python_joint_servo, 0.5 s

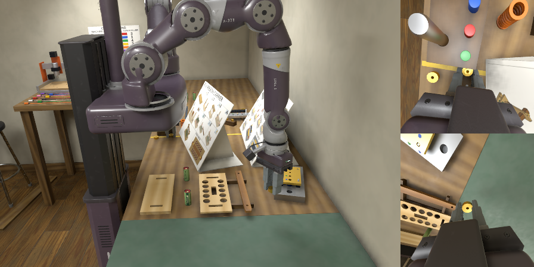R joints 1 51 23 102 3 4 -39, 402 -195 970, 0 0 -100, 57 -82 0, 24. L joints 93 38 84 64 -2 -25 -2, 48 473 876, 0 31 -95, 100 -1 0, 24. Torso joints 929. Base. Camera 188 -994 1488, 0 92 -39, 100 -2 -3
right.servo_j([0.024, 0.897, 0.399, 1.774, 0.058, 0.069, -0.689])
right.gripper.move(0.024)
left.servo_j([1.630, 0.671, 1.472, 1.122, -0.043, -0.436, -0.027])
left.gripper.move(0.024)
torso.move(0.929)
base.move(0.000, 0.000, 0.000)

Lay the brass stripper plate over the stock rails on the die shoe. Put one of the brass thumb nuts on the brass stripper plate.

right.servo_j([0.025, 0.897, 0.398, 1.774, 0.057, 0.069, -0.688])
right.gripper.move(0.013)
left.servo_j([1.629, 0.609, 1.484, 1.174, -0.041, -0.439, -0.029])
left.gripper.move(0.013)
